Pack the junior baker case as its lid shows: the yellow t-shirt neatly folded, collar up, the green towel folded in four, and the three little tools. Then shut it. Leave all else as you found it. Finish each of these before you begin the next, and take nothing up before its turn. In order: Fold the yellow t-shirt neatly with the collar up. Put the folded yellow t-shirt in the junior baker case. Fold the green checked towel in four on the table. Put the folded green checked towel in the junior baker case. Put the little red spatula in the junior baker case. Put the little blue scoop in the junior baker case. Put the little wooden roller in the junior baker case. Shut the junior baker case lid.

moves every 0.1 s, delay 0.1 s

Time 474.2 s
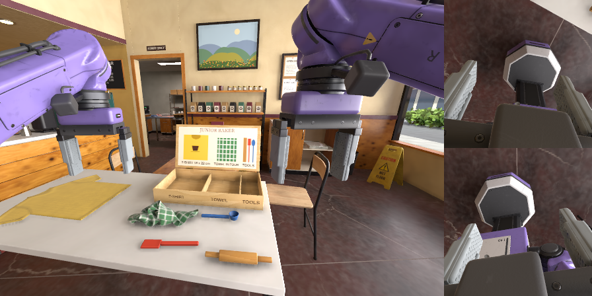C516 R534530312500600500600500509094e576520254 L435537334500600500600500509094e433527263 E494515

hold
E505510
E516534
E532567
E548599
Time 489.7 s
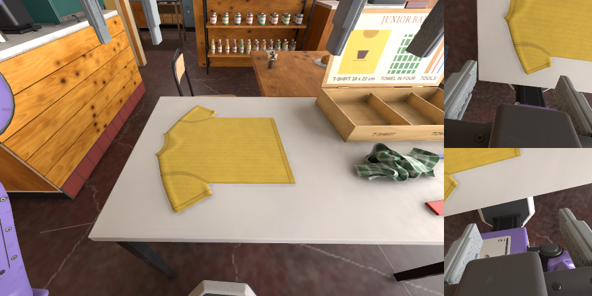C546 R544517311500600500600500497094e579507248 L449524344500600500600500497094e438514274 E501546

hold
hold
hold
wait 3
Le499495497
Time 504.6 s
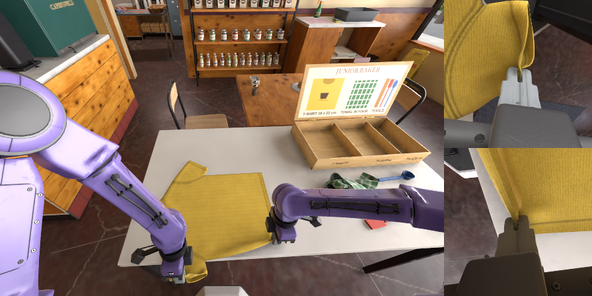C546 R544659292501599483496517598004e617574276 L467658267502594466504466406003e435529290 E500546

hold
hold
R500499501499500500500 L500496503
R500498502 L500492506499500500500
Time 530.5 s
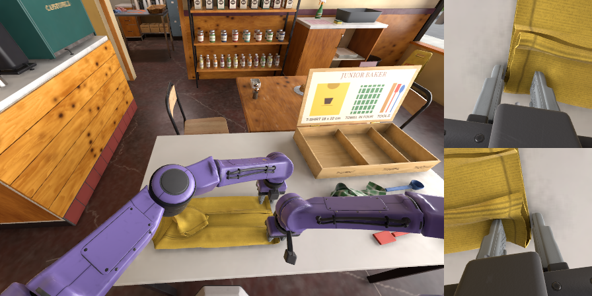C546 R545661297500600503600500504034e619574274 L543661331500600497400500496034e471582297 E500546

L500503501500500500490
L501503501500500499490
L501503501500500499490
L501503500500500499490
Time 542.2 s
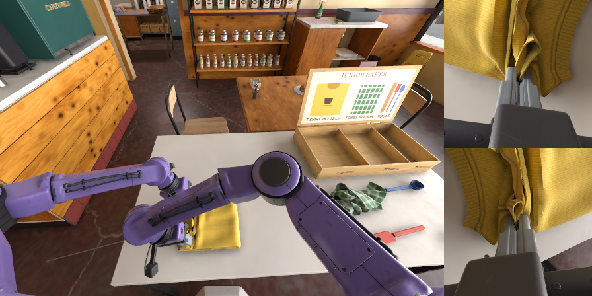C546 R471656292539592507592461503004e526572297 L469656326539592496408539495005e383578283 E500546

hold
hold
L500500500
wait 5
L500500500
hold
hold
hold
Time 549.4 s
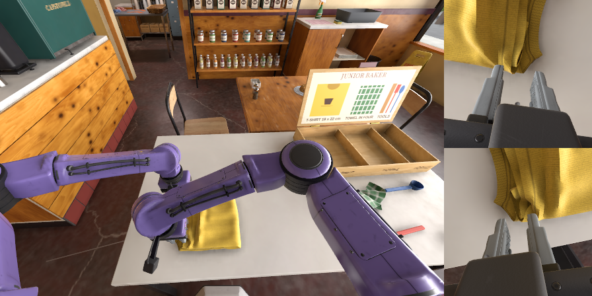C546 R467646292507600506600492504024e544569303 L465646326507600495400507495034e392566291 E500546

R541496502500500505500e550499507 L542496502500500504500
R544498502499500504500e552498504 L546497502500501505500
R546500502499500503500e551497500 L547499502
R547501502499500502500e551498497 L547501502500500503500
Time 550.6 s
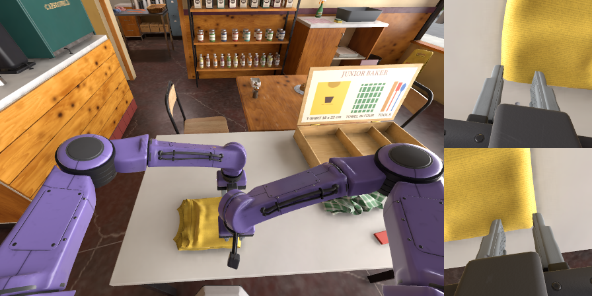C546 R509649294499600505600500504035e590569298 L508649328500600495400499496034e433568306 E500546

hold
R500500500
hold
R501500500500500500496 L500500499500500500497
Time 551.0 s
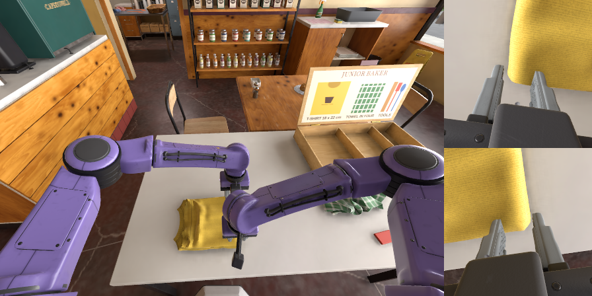C546 R510649294500600505600500504035e590569298 L509649328500600494400500496034e433569306 E500546

R501502500500500501500 L500502499500500501500
R501504501499500502500 L500504500501500502500
R502507501499500503500 L501507500501500503500
R503509501499500504500 L501509500501500504500
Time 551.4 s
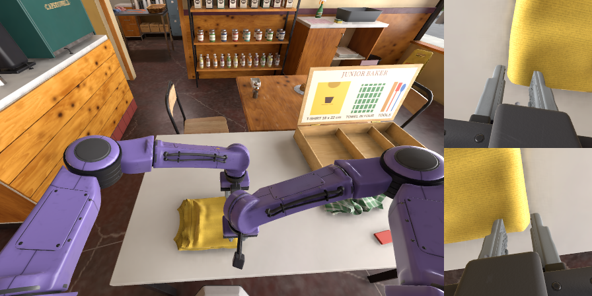C546 R511650294498600505600501504031e592571297 L509650328499600495400499496031e434569306 E500546

R503511500499500504500 L501511500500500504500
R502512500499499504500 L501512500501500505500
R501513500499500504500 L501513500501501504500
R500513500499500504500 L500513500501501504500
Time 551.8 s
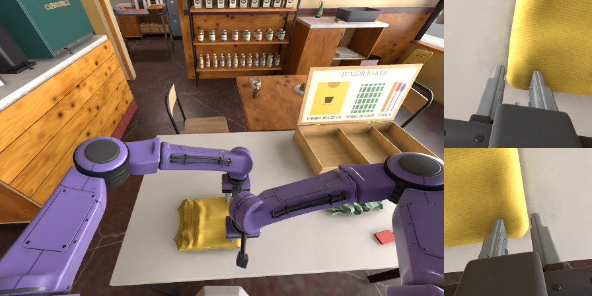C546 R511654294494600504600506505031e595574296 L509654328493600496400493496031e439570306 E500546

R500512500499500503500e506514496 L499512500
R499511500e503512498 L499511500501500502500
R499509500500500501500 L499509500
R499508500500500501500 L499508500
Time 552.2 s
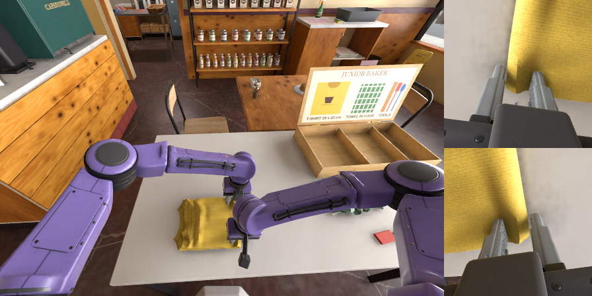C546 R511659294490599503599510504031e596578295 L509659328490599497401490496031e441572306 E500546

R499505500
hold
hold
hold
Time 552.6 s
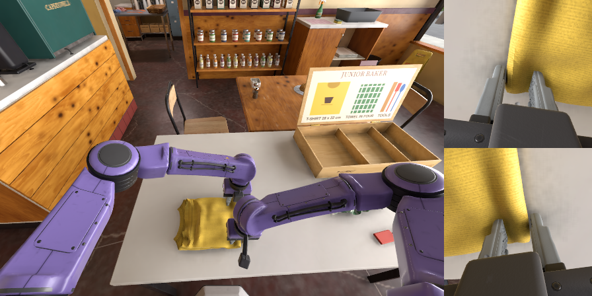C546 R511660295489599503599511504031e597579295 L509660328490599497401490496031e441572306 E500546

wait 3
R500503500499500499470 L499503500500500500469
hold
hold
R501505499
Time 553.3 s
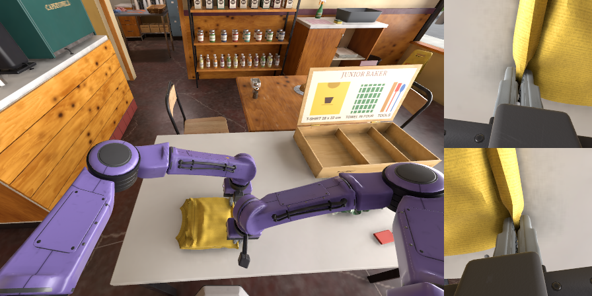C546 R511659295489599503599511504006e597579295 L509659328490599497401490496007e442572307 E500546

hold
hold
hold
R500500499500500500500 L499500501499500500500
R499495499 L499495501
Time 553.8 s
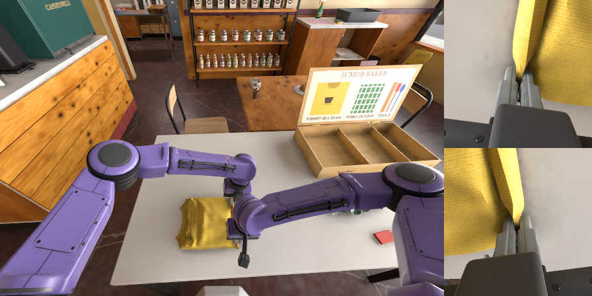C546 R511659295489599503599511504006e597579295 L509659328490599497401490496007e441572306 E500546

R497487499 L498487501e494496500
R495481499500500499500 L497481500
R493475499 L495475500500500499500
R491473499500500498500e491482505 L493473500
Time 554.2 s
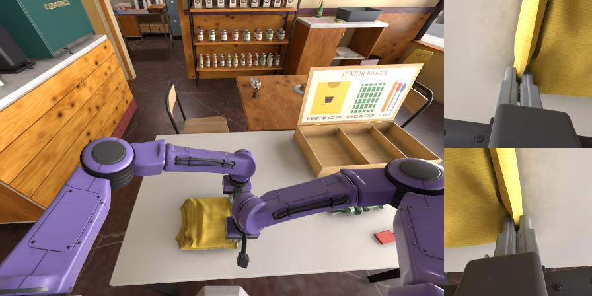C546 R509653294490599503599510504006e595574295 L508653328490599497401490496006e438569306 E500546

R489473499e490485505 L491472500500500499500
R488474500500500498500 L489473500499500499500
R487473501 L487473501499500498500
R487473500500500499500 L486473501
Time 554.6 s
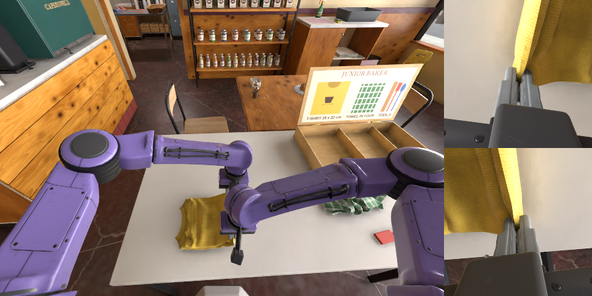C546 R506644294492600503600508504006e592570297 L505644328492600496400491496006e435564305 E500546

R486474500500500498500 L485473501500500498500
R486474500e485484504 L485473501
R486474501500500498500 L485473501500500499500
R487474501 L486473501500500499500e482489494
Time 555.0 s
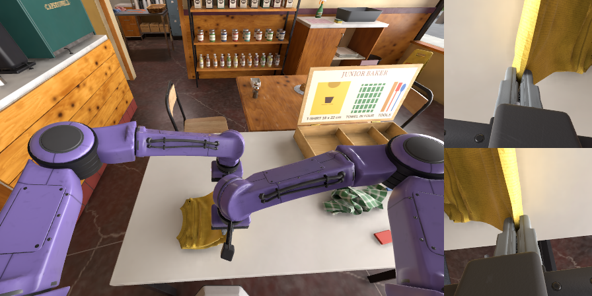C546 R500633295494600504600506505006e586561299 L499634328494600496400494496006e426557303 E500546

R487474501 L487473502500500499500
R487473501500500499500 L487473502500500499500
R487473502500500498500 L487473502500500498500
R487473502500500498500e484484500 L486473502
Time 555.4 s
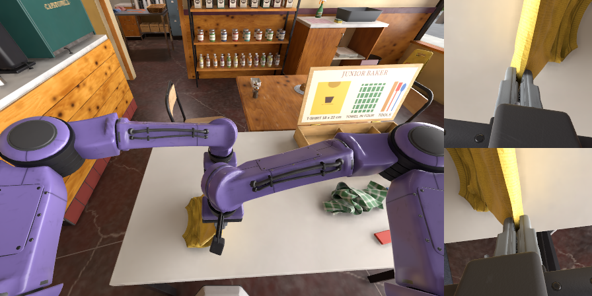C546 R496624295495600504600505504006e581554299 L495624329496600497400496495006e420553301 E500546

R487474503500500498500e485486500 L486473503500501498500
R486474503500500498500e485485499 L486473504
R487474504e485485498 L488473504500500498500
R488473504500500498500e486485497 L488473504
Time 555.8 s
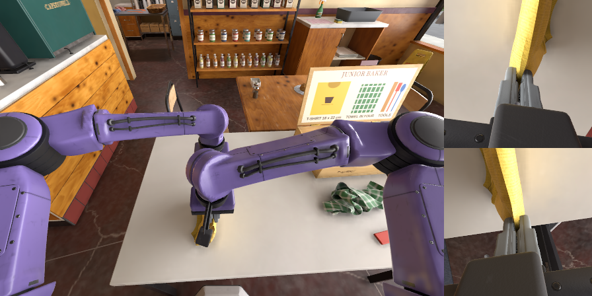C546 R491614296498600504600502505006e575549298 L490614330498600497400498496006e415549298 E500546

R490473504 L490472504500500498500
R492473504500500498500 L491473505
R493472505 L493472506
R494472505e494487495 L495472506
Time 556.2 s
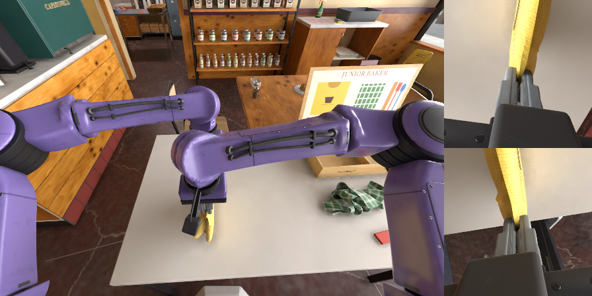C546 R488604298500600504600500505006e572543297 L486605332500600497400500496006e412545295 E500546

R496473506 L496473506
R497476505 L497475505e501493497
R498479505 L498479504
R499484503 L499484503
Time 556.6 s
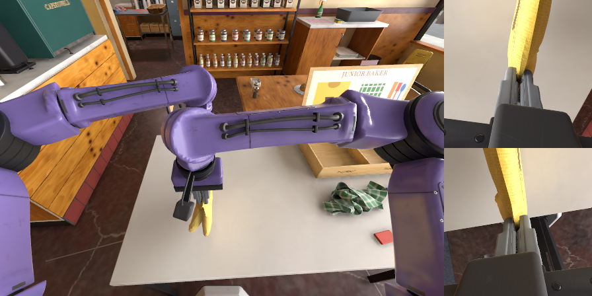C546 R486595300500600504600500504006e570539295 L485596334500600497400500496006e412542294 E500546

R499491502 L499490502
R500496501 L500496501
R500499500
hold
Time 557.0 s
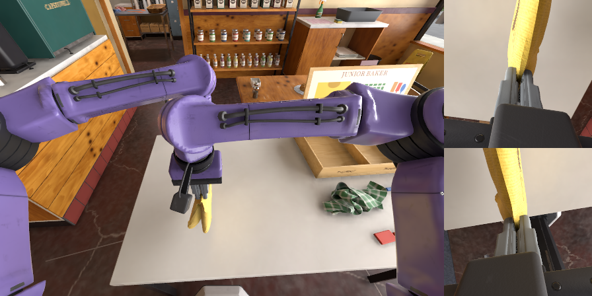C546 R486593301500600504600500505006e570538294 L485593334500600497400500496006e413541293 E500546

hold
hold
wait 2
R502499500500498500500 L499498500500497499500
R504497501500495499500 L497497500500495499500
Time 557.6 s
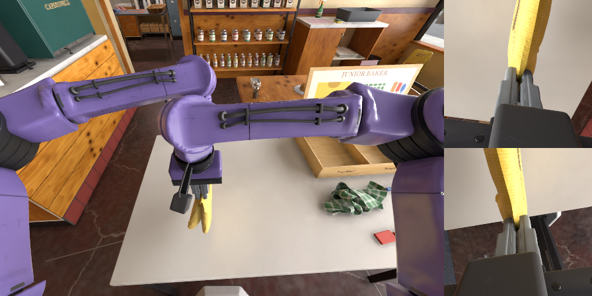C546 R486593301500600504600500505006e570538294 L485593334500600497400500496006e413541293 E500546

R507495501500491499500 L495495500500491499500
R508494502500489499500e507505502 L494494500500489499500
R510493503500487499500e508506502 L494492499501486499500
R511492504500485498500e508506501 L494492499501485499500
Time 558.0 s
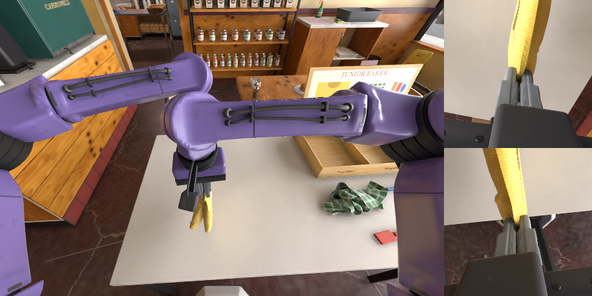C546 R489591301500600504599499515006e573539295 L483592334502600497401501484006e411539292 E500546

R512492504501484498500e508504500 L494492499501485498500
R511492504501484498500e508504500 L493492499500484498500
R511492505501485498500e508504501 L493492499500484498500
R511492505500484498500 L494492499500484499500
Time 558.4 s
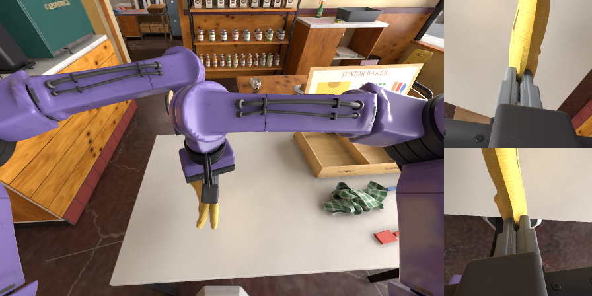C546 R493588303501600505594497534006e576541295 L481589334504600498406503466006e408537289 E500546

R511493506500484498500 L496492499501485499500
R511493506501484498500 L496492499501484499500
R511493506501485498500 L496492498501484498500
R510493506502485498500e506505500 L496492498501484498500
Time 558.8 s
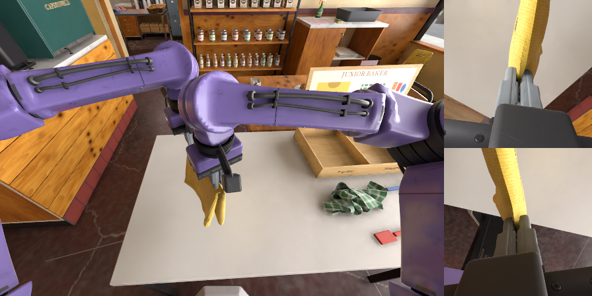C546 R496586305502600506585495552006e578542294 L479586334506600500415505448006e406534286 E500546

R510493507502485498500e506507501 L496493497501485498500
R510493508502484498500 L497493497502485499500
R511493509502484498500 L497493496502484498500
R510493509502484498500 L497493496502484498500
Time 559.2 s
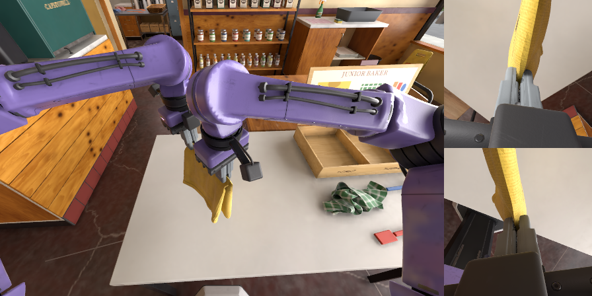C546 R500583308503600508574492567006e581544295 L478583333508600503426508433006e405531282 E500546

R510493509502485498500 L497493495502484498500e494495492
R509493510502485498500 L498493495502484499500
R509494510502484498500 L498494495502484499500
R510494511502484498500e505509502 L499494496502484498500
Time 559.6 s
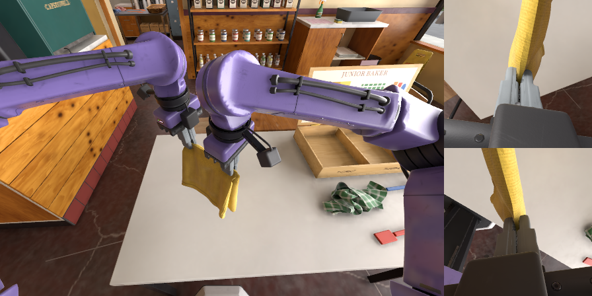C546 R504581311503599511559489580006e583546295 L477581331509599508441512420006e403529279 E500546

R510495511503484498500e505510502 L500495495502485498500
R510495511503485498500e505510502 L500494495502485499500
R509495510503485498500e506509501 L501495495502485499500
R509494511503485499500e507510501 L502495495503484499500
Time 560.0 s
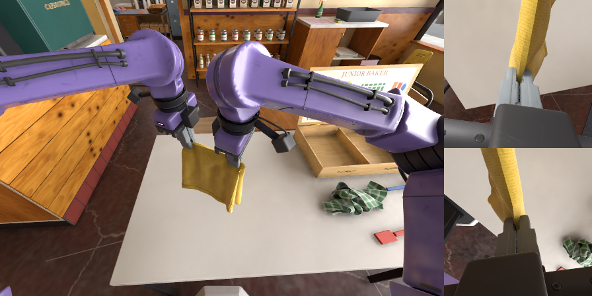C546 R507579315503599515542485589006e585549295 L477579329509599512458515411006e402526276 E500546

R510495511504485499500e507511501 L503495495503484499500
R510495511504485499500 L504495495503484499500
R509496511504484499500 L505495494503485499500
R509496512503485499500 L506495494504485500500
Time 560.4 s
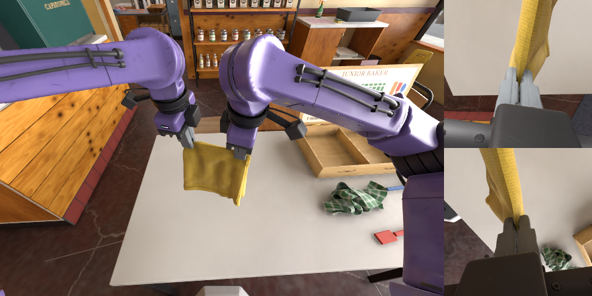C546 R511577319500598520525481595005e588553296 L478577328508598517476519405006e403522272 E500546

R508497512503485499500 L506496494503485500500
R508497511503487499500e508505498 L506497495503486500500
R507497509503489499500 L505497496502489499500
R505498507502492499500 L504498496502492499500
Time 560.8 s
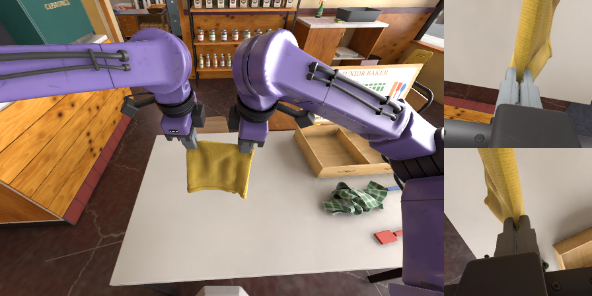C546 R514576323498597523508477597005e590556295 L480576326504597522494523403006e407518269 E500546

R502499503501495499500 L502499497501495499500
hold
R500499501501499500500 L500500500500499500500
hold
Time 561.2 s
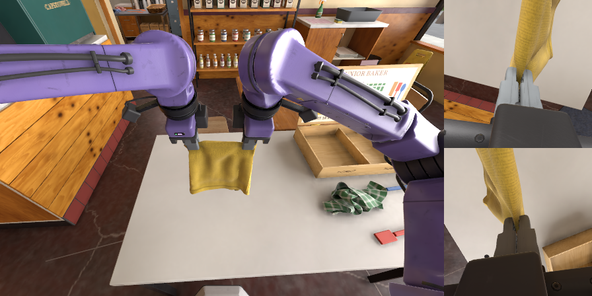C546 R514576324497597524502476597005e591557295 L481576325504597524499524403006e407517268 E500546

L500499500
hold
R500500499
hold
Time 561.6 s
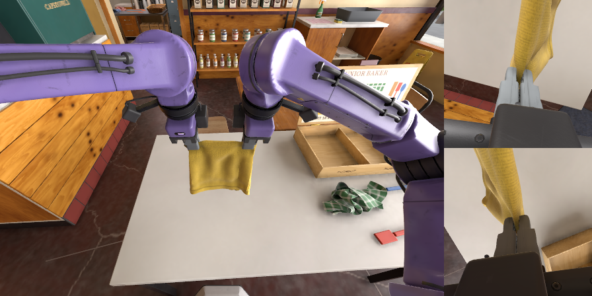C546 R514575325497597525502476597005e591557295 L481575325504597524499524403006e407517268 E500546

hold
hold
hold
hold
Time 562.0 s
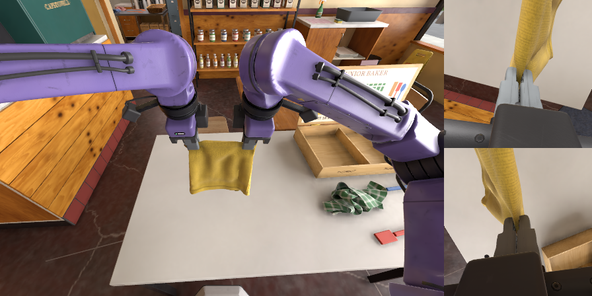C546 R514575325497597524502476597005e591557295 L481575325504597524499524403006e407517268 E500546

hold
hold
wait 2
B500500499
B500500495
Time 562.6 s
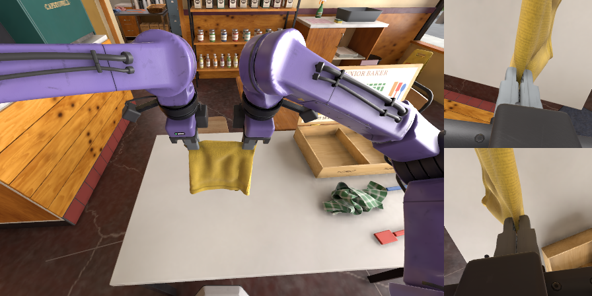C546 R514575325497597524502476597005e591557295 L481575325504597524499524403006e407517268 E500546

B500500488
B500500480
B500500473
R502500500 L501500500 B500500467
